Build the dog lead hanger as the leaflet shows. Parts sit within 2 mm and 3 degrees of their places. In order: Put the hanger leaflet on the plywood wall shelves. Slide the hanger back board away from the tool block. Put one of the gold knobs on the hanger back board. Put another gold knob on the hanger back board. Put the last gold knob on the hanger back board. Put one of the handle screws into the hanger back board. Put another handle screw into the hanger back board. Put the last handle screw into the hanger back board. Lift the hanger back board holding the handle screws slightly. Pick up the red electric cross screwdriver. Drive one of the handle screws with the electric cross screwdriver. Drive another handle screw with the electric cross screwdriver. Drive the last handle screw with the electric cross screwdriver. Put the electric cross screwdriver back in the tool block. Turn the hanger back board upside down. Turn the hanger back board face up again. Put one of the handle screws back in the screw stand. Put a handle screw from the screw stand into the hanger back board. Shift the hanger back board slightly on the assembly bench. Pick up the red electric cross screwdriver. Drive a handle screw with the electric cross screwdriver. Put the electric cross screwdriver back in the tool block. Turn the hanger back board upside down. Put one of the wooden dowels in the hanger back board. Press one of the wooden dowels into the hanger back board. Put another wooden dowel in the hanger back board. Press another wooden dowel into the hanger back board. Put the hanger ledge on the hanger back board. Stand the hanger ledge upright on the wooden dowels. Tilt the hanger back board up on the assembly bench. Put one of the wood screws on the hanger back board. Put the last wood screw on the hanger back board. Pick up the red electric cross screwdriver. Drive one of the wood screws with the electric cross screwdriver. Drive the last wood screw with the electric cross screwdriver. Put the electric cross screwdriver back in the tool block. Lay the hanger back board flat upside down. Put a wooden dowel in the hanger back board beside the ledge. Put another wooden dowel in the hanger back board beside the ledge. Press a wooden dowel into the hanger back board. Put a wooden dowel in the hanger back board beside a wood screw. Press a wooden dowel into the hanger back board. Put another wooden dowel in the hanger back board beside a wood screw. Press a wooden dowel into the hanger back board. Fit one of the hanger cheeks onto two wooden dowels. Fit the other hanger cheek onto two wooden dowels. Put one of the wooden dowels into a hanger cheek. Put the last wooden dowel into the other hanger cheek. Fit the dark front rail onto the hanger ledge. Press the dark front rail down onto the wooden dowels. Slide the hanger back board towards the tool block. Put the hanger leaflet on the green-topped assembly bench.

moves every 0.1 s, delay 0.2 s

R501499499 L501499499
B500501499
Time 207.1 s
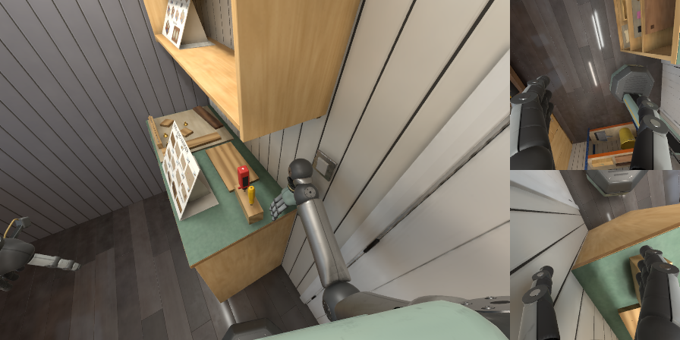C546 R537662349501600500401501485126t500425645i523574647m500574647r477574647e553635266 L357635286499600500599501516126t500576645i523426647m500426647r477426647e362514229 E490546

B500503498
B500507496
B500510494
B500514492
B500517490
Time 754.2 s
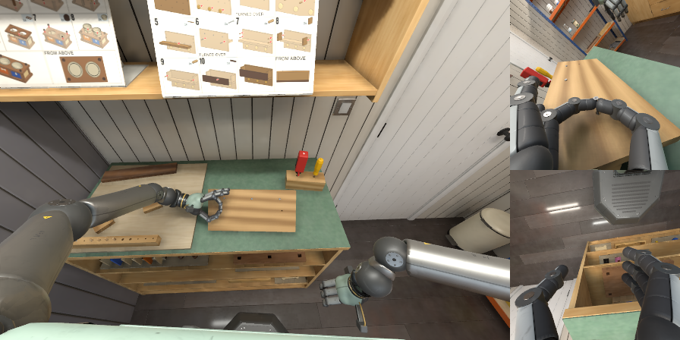C547 R571684276500600500400500505083t500449645i523549646m500550647r477550647e635581254 L463671350595527488471574439000t500511630i523415642m500494631r477414641e393592296 E502547

hold
hold
hold
hold
hold
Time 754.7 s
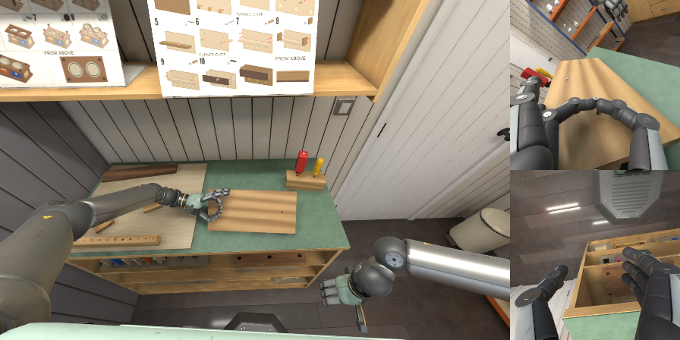C547 R571684276500600500400500505083t500449645i523549646m500550647r477550647e635581254 L463671350595527487471574439000t500511630i523417643m500495631r477416642e393592296 E502547

hold
hold
hold
hold
hold
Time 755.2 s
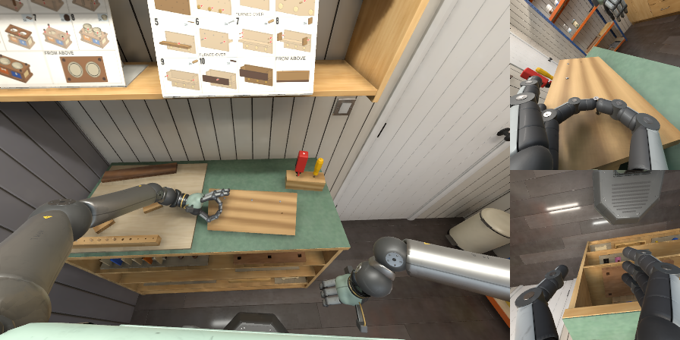C547 R571684276500600500400500505083t500449645i523549646m500550647r477550647e635581254 L463671350595527487471574440000t500511630i523417643m500495631r477416642e393592296 E502547

hold
hold
hold
hold
Lt500495496i500501500m500503499
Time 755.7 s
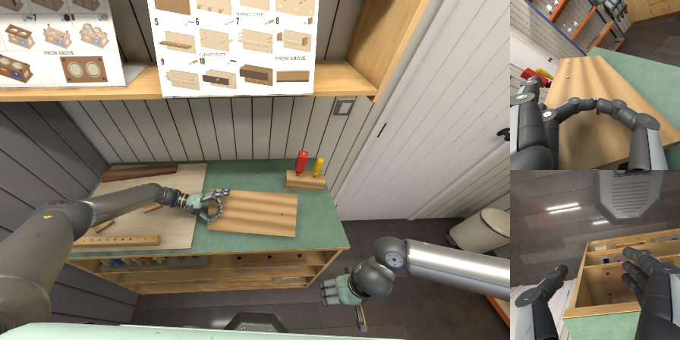C547 R571684276500600500400500505083t500449645i523549646m500550647r477550647e635581254 L463671350595527487471574440000t500511630i523417643m500495631r477416642e393592296 E502547

hold
hold
hold
hold
hold
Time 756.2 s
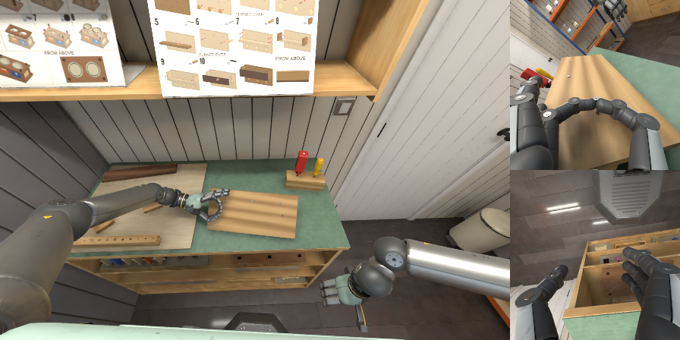C547 R571684276500600500400500505083t500449645i523549646m500550647r477550647e635581254 L463671350595527487471574440000t500511629i523418643m500495631r477417642e393592296 E502547

hold
hold
hold
hold
hold
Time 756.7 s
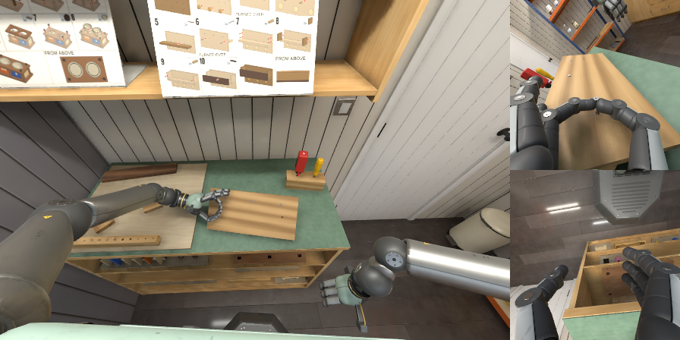C547 R571684276500600500400500505083t500449645i523549646m500550647r477550647e635581254 L463671350595527487471574440000t500511629i523418643m500495630r477417642e393592296 E502547

hold
hold
hold
hold
hold
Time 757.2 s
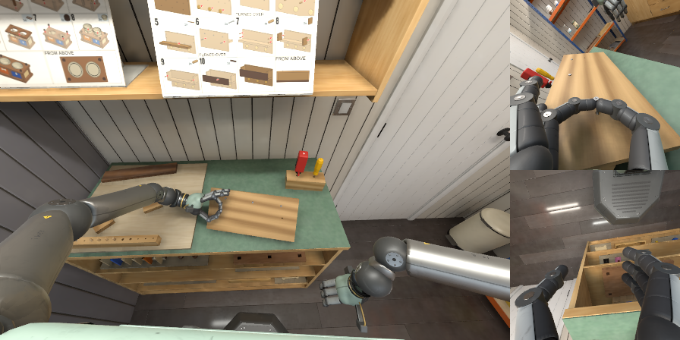C547 R571684276500600500400500505083t500449645i523549646m500550647r477550647e635581254 L463671350595527487471574440000t500511629i523418643m500495630r477417642e393592296 E502547

hold
hold
hold
hold
L500500500t500497498m500502500
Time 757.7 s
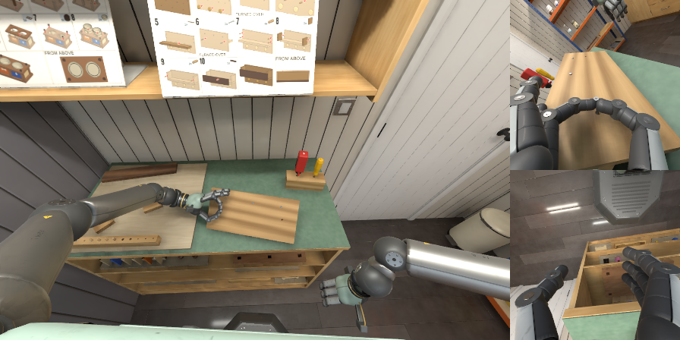C547 R571684276500600500400500505083t500449645i523549646m500550647r477550647e635581254 L463671350595527487471574440000t500511629i523418643m500495630r477417642e393592296 E502547

L500499499t500499500m500501500
Lt500501500m500499500r500499500
L500499499r500499500
L500499498t500502500m500498500
L500498498m500498500
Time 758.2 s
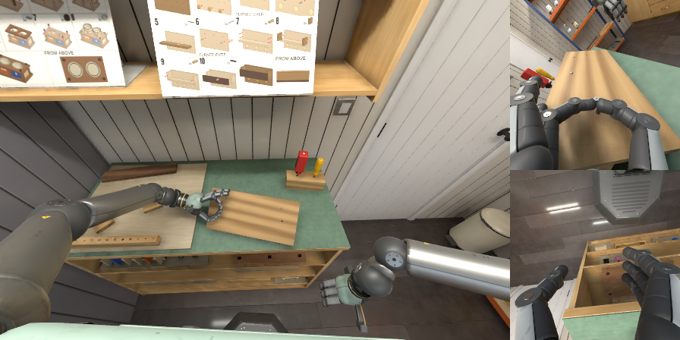C547 R571684276500600500400500505083t500449645i523549646m500550647r477550647e635581254 L463671349595527487471574440000t500511630i523418643m500495630r477417643e393592295 E502547

L500498498t500505500m500495500r500499499
L500496496t500508499i500491495m500491500r500492495
L500494493t500511499i500485491m500490500r500490493
L500491491t500508499i500484490r500486490
L500489489t500502499i500489492r500489491
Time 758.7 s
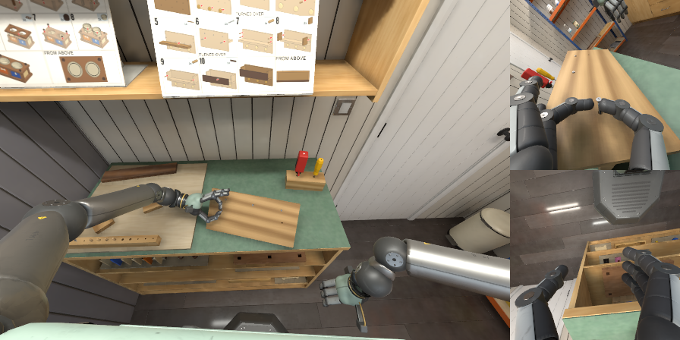C547 R571684275500600500400500505083t500449645i523549646m500550647r477550647e635581254 L463670348595527488471574439009t500516630i523416642m500490630r477414641e391591294 E502547

L500488488t500498500i500493494r500492494
L501488488
L501489489r500497498e489491495
L500491491
L500494494i500499499
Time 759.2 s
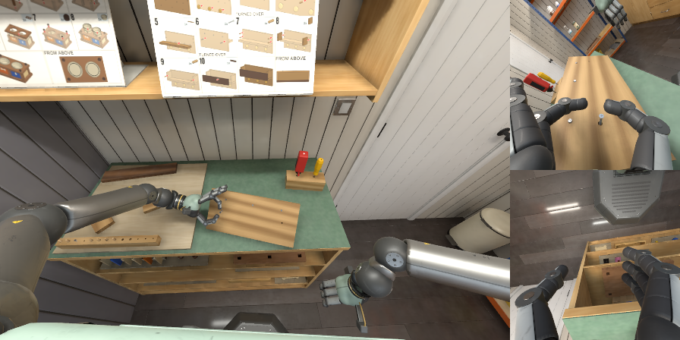C547 R571684275500600500400500505083t500449645i523549646m500550647r477550647e635581254 L464665343595527488471574439021t500521629i523399630m500482630r477399630e384588290 E502547

hold
L500499498
hold
hold
hold
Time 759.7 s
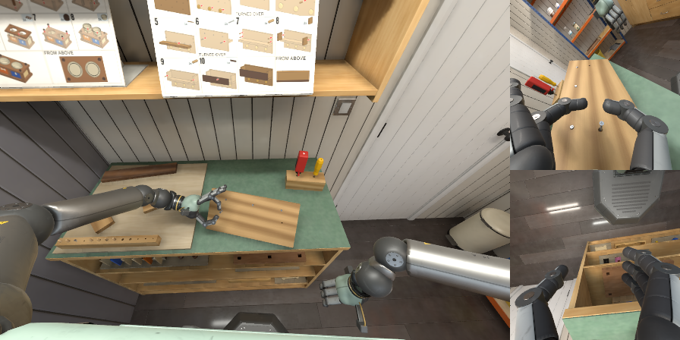C547 R571684275500600500400500505083t500449645i523549646m500550647r477550647e635581254 L464662341595527488471574439020t500520629i523398629m500482630r477397629e381586289 E502547

hold
hold
R494500502500496500500 L490493493501500501500t500499500m500501500
R488500505500491500500 L479488487502501501500
R481499508500486500500 L468491488507504503500t500497499i500503503m500504498r500502502
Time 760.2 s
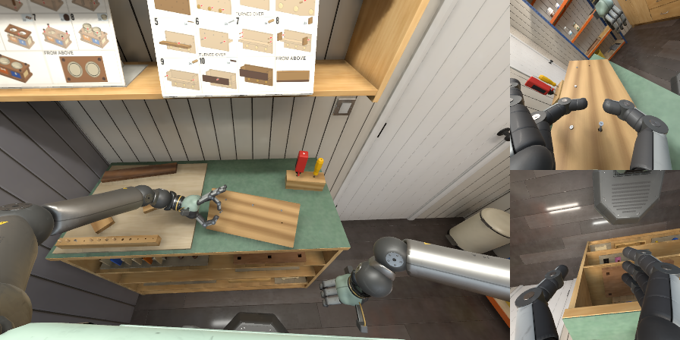C547 R571684275500600500400500505083t500449645i523549646m500550647r477550647e635581254 L464662341595527488471574439020t500520629i523397629m500482630r477397629e381586289 E502547

R477500509500483500500 L463497491512507506500t500498500i500500501m500502500r500501500
R475500511500481500500 L461500494515508508500t500498499i500501501m500502499
R476501511500482500500 L463501494515508508500t500499500i500499499m500500501r500499499
R476501510500482500500 L463501494515508507500m500501500
R476500510501481500500 L463501494515508508500t500498499i500501501m500504499r500499499
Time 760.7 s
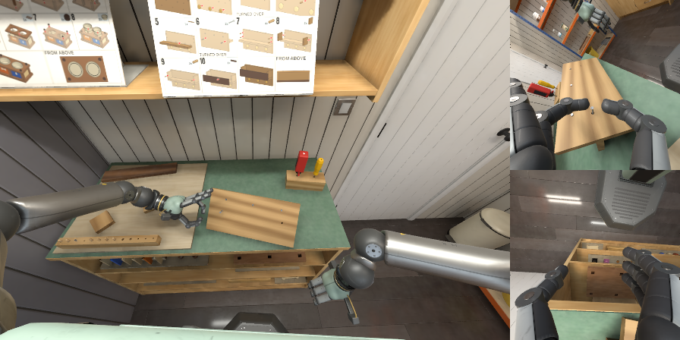C547 R561685280500600500402500479083t500449645i523549646m500550647r477550647e628588264 L447660336592537485460579454015t500518629i523398630m500485630r477400632e373575285 E502547

R477500510501481500500e478501530 L462502494515508508500t500499500i500497497m500500501r500497497
R479500509500481500500e478496531 L463502494515509508500i500497497r500497497
R479500510500481500500e477494531 L463502495515509508500t500500501
R478500510500481500500e476495529 L464501495515509508500
R478500511500481500500e476498524 L465502494515509508500i500497497m500499500e495491494
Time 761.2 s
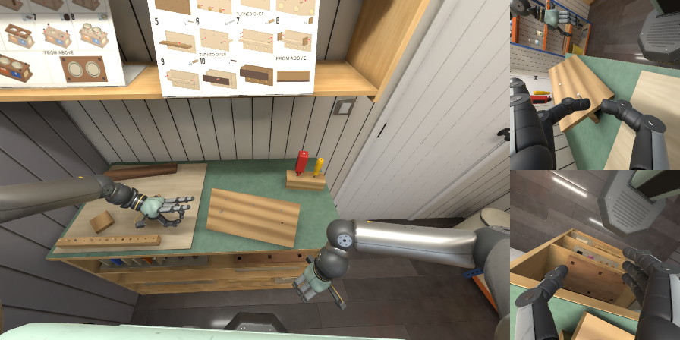C547 R548685286500600500416500446083t500449645i523549646m500550647r477550647e617591278 L427662333583554485444582484013t500517628i523399631m500486630r477401632e369565283 E502547

R477500510500481500500e475497524 L466502494514510508500e496496494
R476500510500482500500e473493526 L467501494513511508500e497497496
R475500511500481500500e471495523 L467501495513512508500e497497496
R475500512500481500500e473498518 L468501495512512508500e498498497
R475501512500482501500e474500515 L469501495512512509500e498499497
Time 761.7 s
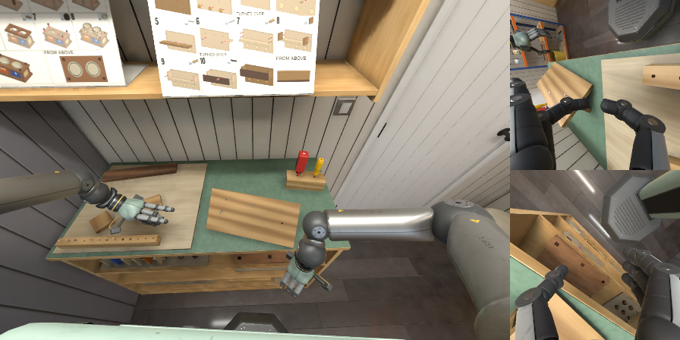C547 R535685292500600500440500420083t500449645i523549646m500550647r477550647e604588292 L407663331572569488433573517015t500517629i523400631m500485631r477401632e366559279 E502547

R480501512501486501500 L470501495511513509500e499498499
R486503512501489500500 L469501495511514509500e499499500
R496505515500494500500 L469501495510514508500e500499500
R503506517 L469502494510514508500e499498499
R506504517 L468501495510514509500e498499498
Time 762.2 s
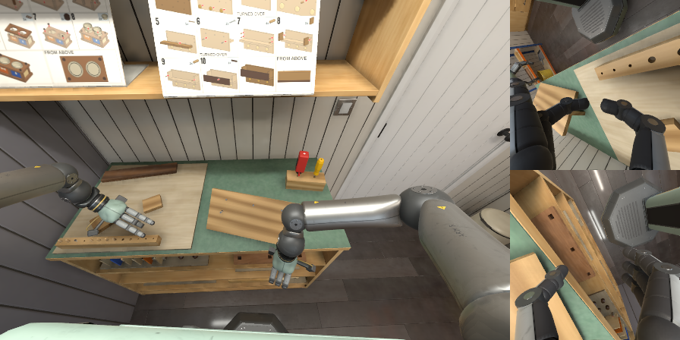C547 R524686299500600500464500407083t500449645i523549646m500550647r477550647e592588300 L391665329559580489431557544015t500517629i523400631m500485631r477401632e364558276 E502547

R506502515 L469501495509514509500e499499499
R507501514 L468502494508515509500e499501501
R508500516501500500500t500497500 L466502495507515509500e501501502
R508500517t500493500 L465502495506515509500e502501501
R508500517t500492500 L464502496506516509500e502501502
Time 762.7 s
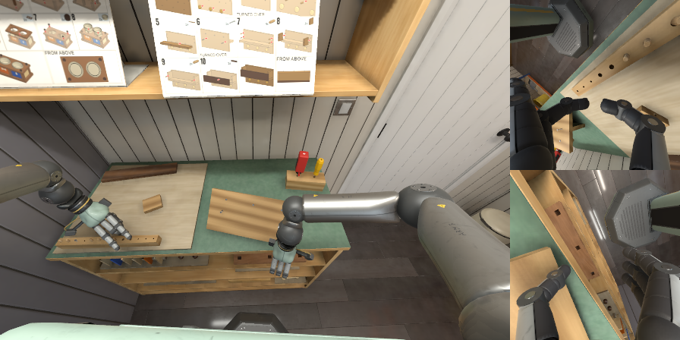C547 R526689308500600499468499405078t500454645i523549646m500550647r477550647e592587300 L371667327541591491441535573015t500517629i523400631m500485631r477401632e363557274 E502547

R507500517t500490500 L463502495505516509500e502503503
R507500518t500489500 L462502494505516509500
R507500518t500488499 L461503494505516509500
R507499516t500489499 L461503494504516509500
R506499516 L461503493504516509500e502506501
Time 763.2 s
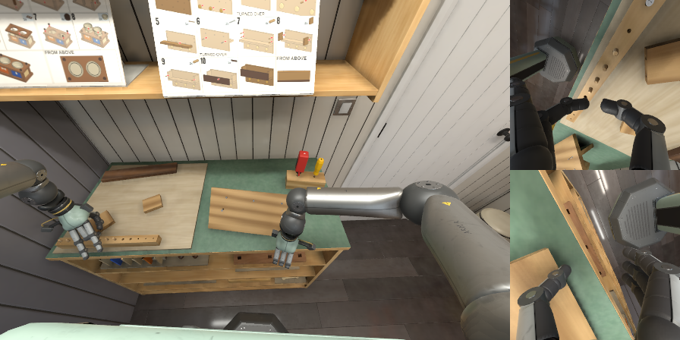C547 R529689316500600500468500405080t500452645i523549646m500550647r477550647e593585301 L350668325524597491461518590015t500517629i523400631m500485631r477401632e363558274 E502547

R506499515 L462502493505516509500e499508497
R504497509 L464502493504515509500
R503495502 L469503495504513508500
R503491491t500495499 L480507497503509505500
R505489482500502500500t500497499 L490510497501505503500
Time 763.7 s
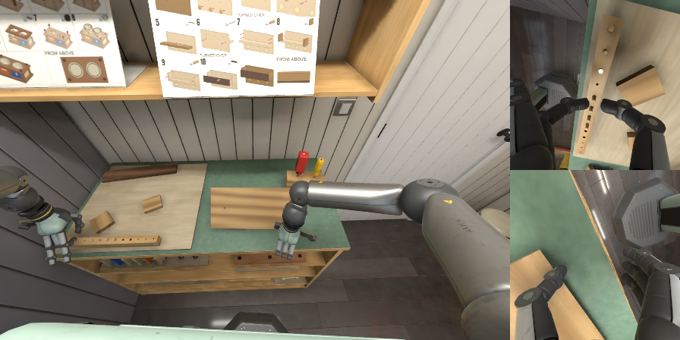C547 R532689323500600500467500405085t500447645i523549646m500550647r477550647e593584301 L330671322508600494484507599015t500517629i523400631m500485631r477401632e363560273 E502547

R510492478500508500500t500503500 L498507498
R515495477500513500500t500505501 L500502498
R518498477500516500500t500505501
R520499477500518500500
R521500477500519500500t500502500
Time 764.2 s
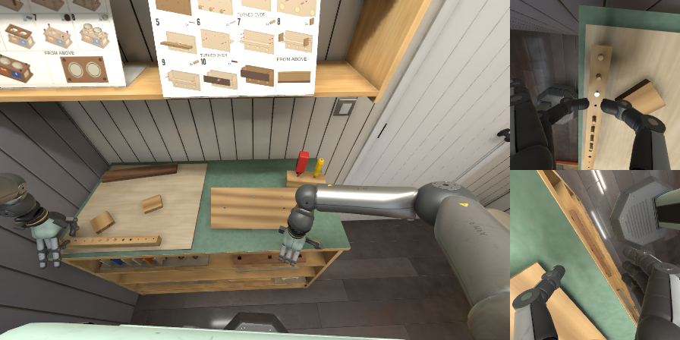C547 R536685315500600500458500409087t500445645i523549646m500550647r477550647e600583297 L322675321500600496496504600015t500517629i523400631m500485631r477401632e364563273 E502547

R521500477500519500500
R521499477500519500500
R520499477500519500500
R520499477500519500500
R521500477499518500500
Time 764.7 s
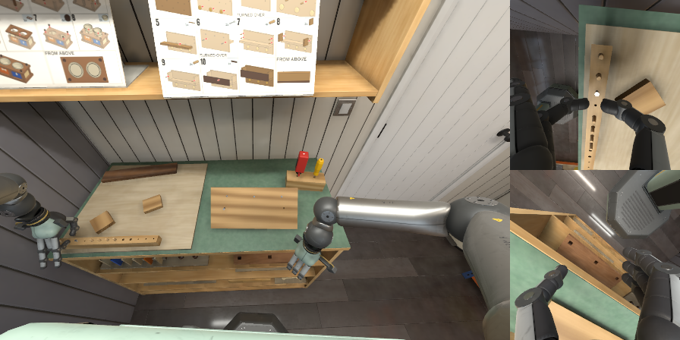C547 R546685303500600501429500430084t500448645i523549646m500550647r477550647e612584288 L322675321500600496496504600015t500517629i523400631m500485631r477401632e363563274 E502547

R521500477499519501500
R521500477500519500500
R521499477500519500500
R521499476500519500500
R521499477500519500500
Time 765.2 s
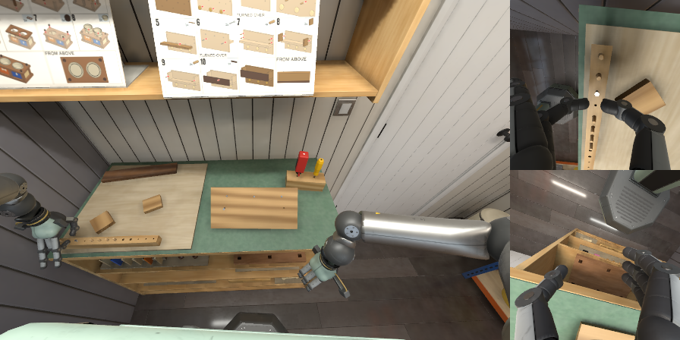C547 R557685291500600500409500459084t500448645i523549646m500550647r477550647e623583277 L322675321500600496496504600015t500517629i523400631m500485631r477401632e363563274 E502547

R521500478500518500500
R519500480500517500500
R516500481500515500500
R513499486500511500500
R509500490500507500500
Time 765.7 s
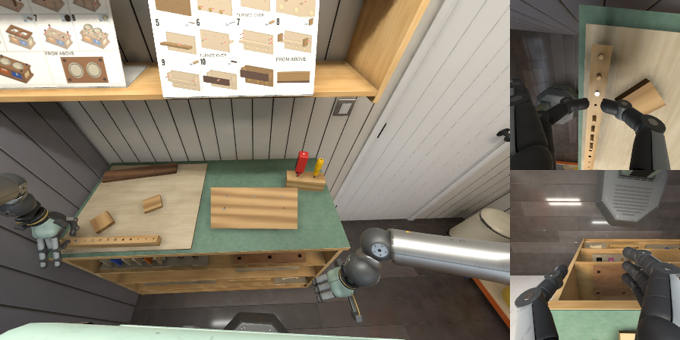C547 R567685280500600500400500492084t500448645i523549646m500550647r477550647e632580263 L322675321500600496496504600015t500517629i523400631m500485631r477401632e363563274 E502547

R505500495500504500500
hold
hold
hold
hold
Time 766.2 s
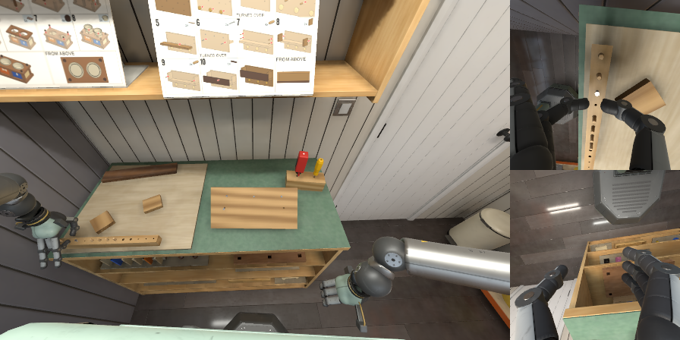C547 R571685276500600500400500505084t500448645i523549646m500550647r477550647e635578258 L322675321500600496496504600015t500517629i523400631m500485631r477401632e363563274 E502547

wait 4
R502500499 L502498499
R502500498
hold
hold
hold
L500505499
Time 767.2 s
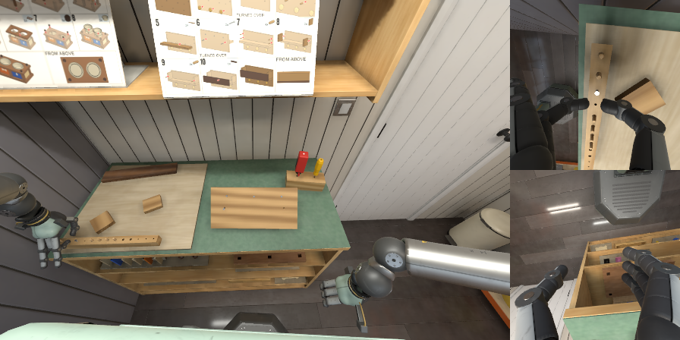C547 R571685275500600500400500505084t500448645i523549646m500550647r477550647e635578257 L322675321500600496496504600015t500517629i523400631m500485631r477401632e363563274 E502547

L500512500501500501500
L500513500
L500509499
L501505498
hold
